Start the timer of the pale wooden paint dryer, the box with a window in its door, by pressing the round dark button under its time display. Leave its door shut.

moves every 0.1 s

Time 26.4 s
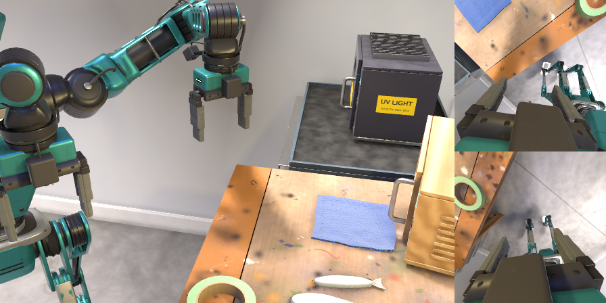C529 R439606385500600500415501447094e370564364 L499607461500600500416500446094e479569530

L500500500500500500460
L506503496499499499460
L516507491497497497460
L527512484495495495460
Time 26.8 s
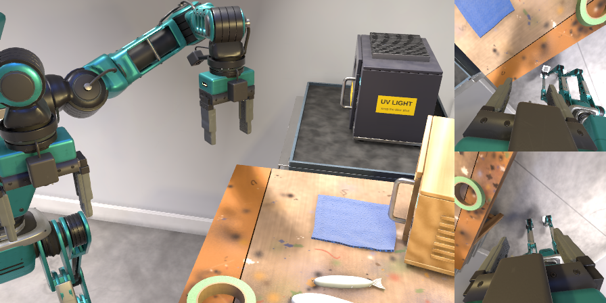C529 R439606385501600500415501447094e370564364 L504609458503600497417501443068e480569529

L535517479494493493460
L540519477493492491460
L541520476492492491460
L542521477492492491460
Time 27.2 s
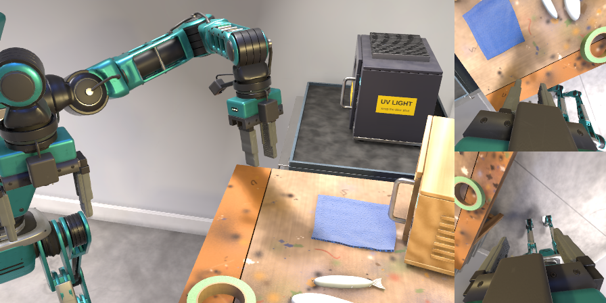C529 R439606385501600500416501447094e370564364 L521617448516598488425504434032e486575524

L542521478493492490463
L542521478492492490500e509506488
L542520479492492490500
L544519479492491490500
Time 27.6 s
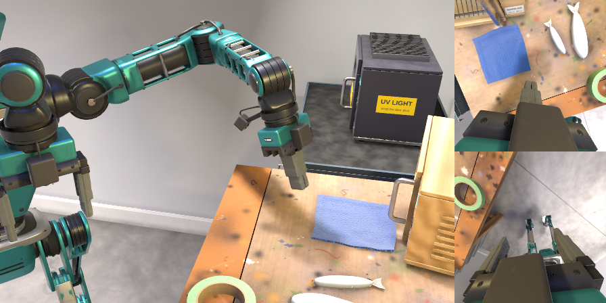C529 R439606385501600500415501447094e370564364 L539627439531593480434506425000e491578518

L545519479491491490500
L545517481490491489500
L545515482490491489500
L545511483491491489500
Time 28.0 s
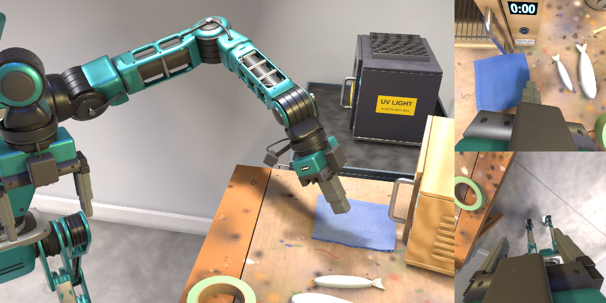C529 R439606385501600500415501447094e370564364 L559634431548584474447504416000e494573508

L544508484491490488500
L538504487491491489500
L531501490492493491500
L522499493494495494500
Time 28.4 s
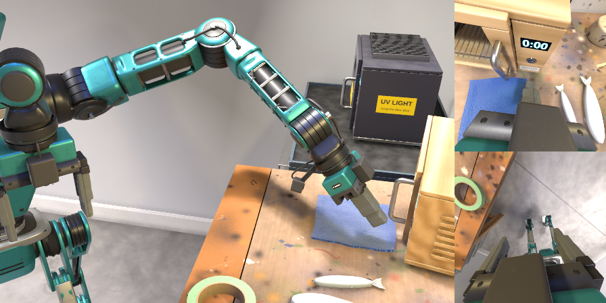C529 R439606385501600500415501447094e370564364 L574636426562573472458501409000e497572497

L513498495496497496500
L506498498
L502499499499499499500
hold
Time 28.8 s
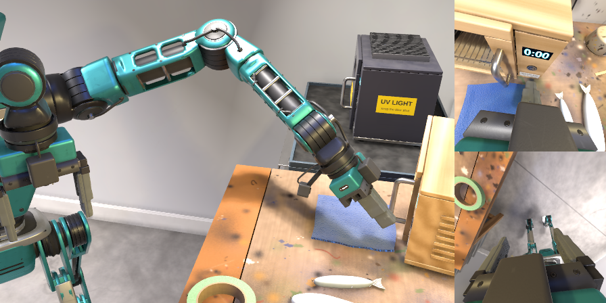C529 R439606385501600500415501447094e370564364 L577636425565571472460500408000e497572495

hold
L501499500
L505499499
L509499497
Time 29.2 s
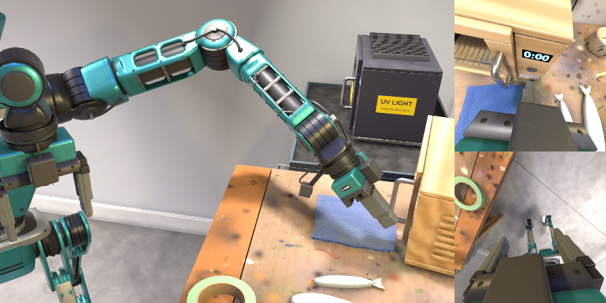C529 R439606385501600500415501447094e370564364 L578636425565571472460500408000e497572494

L511499496
L511498497
L510499497
L508500497
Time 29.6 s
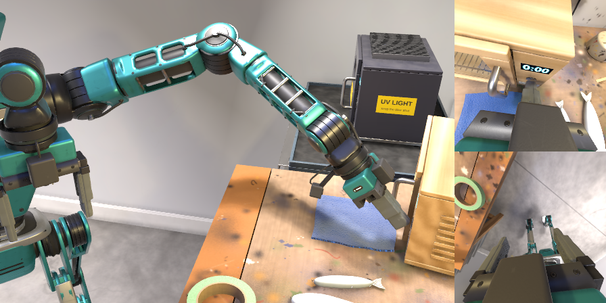C529 R439606385501600500416501447094e370564364 L583635424565571472460500408000e498573489

L505500498
L503499498
hold
hold
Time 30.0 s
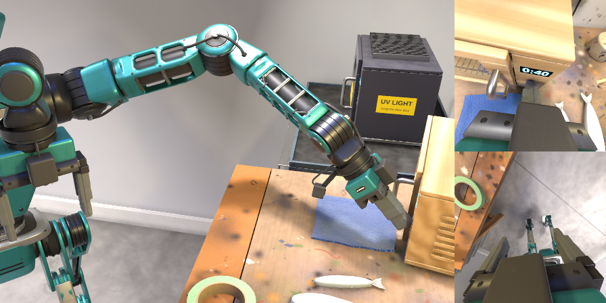C529 R439606385501600500415501447094e370564364 L583635423564571472460500408000e498573488

L503500499
hold
L502500499
L495499502500501500500
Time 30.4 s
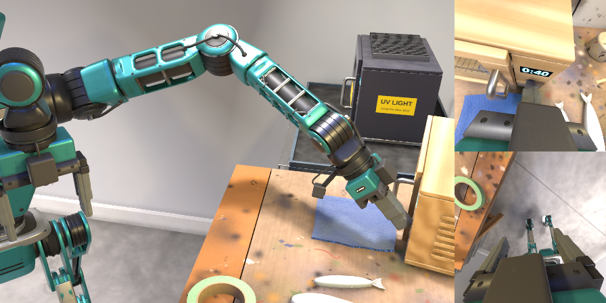C529 R439606385501600500415501447094e370564364 L583635423564571472460500408000e498573488

L486498507501500501540
L475493512502500504540
L467487515503500507540
L463480516504500509540
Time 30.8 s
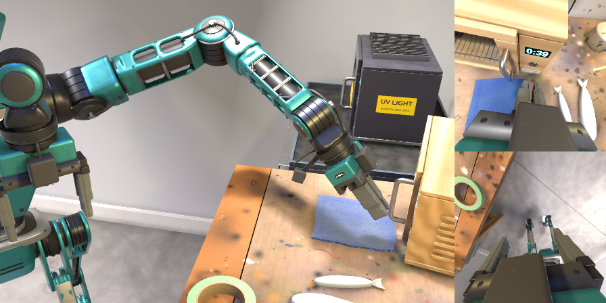C529 R439606385500600500415501447094e370564364 L571631429559576474460500409015e496571498

L462475516505500510540
L463470516505500511540
L466468515505500511540
L471467513505500510540
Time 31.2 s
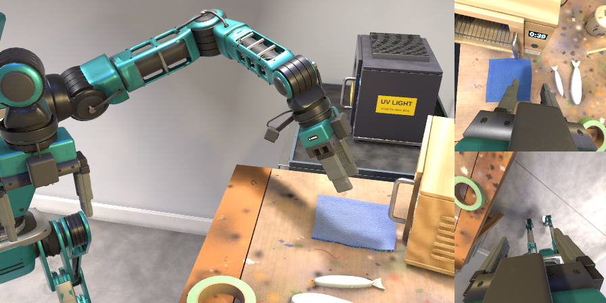C529 R439606385500600500415501447094e370564364 L556617435547586479459500409051e492570509

L477469510505500509540
L484475507503500507538
L490483504502500505500
L495492502
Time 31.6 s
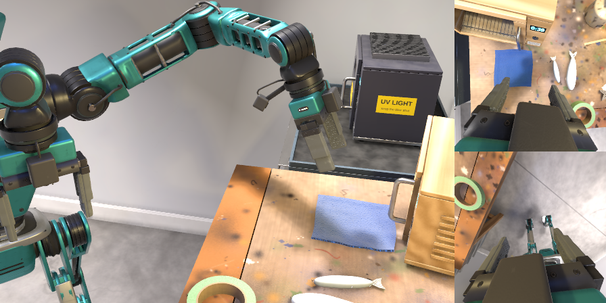C529 R439606385500600500415501447094e370564364 L550608438539590483459500409087e490566510

hold
hold
hold
hold
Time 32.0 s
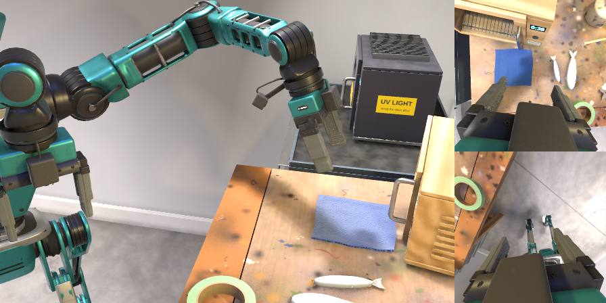C529 R439606385500600500416501447094e370564364 L550608438539590483459500409094e490565510

hold
hold
hold
hold
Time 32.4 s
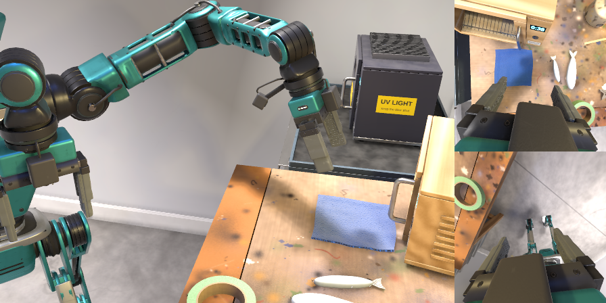C529 R439606385500600500415501447094e370564364 L550608438539590483459500409094e490565510

hold
hold
hold
hold
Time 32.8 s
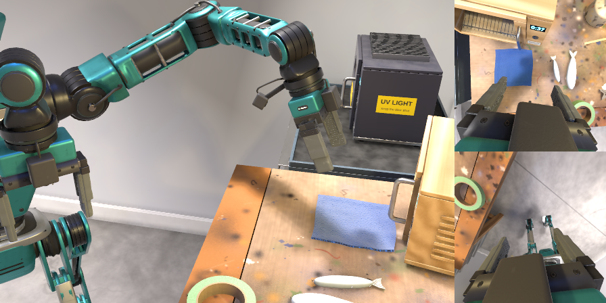C529 R439606385500600500415501447094e370564364 L550608438539590483459500409094e490565510

hold
hold
hold
hold
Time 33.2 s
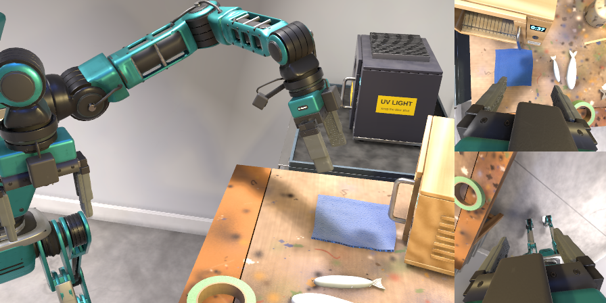C529 R439606385500600500415501447094e370564364 L550608438539590483459500409094e490565510

done
